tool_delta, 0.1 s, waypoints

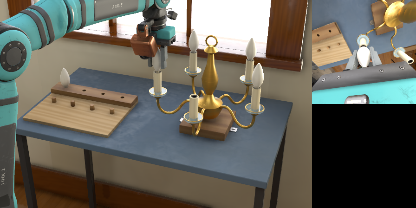R -5 688 1470, 3 100 -2, 90 -3 -43, 34. Base. Camera 912, -1 49 87, 100 1 0

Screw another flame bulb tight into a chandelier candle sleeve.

R501500500500500499510 B500500500
